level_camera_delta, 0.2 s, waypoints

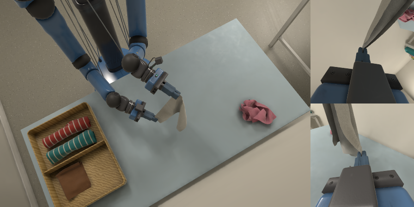R -50 1143 297, 89 28 -36, -30 -21 -93, 2. L 45 904 333, 81 22 -54, 44 38 81, 2. Base. Camera 1318, -4 95 31, 100 4 0

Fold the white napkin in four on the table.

R474487495492500512503 L495501505496500509502 B500500500
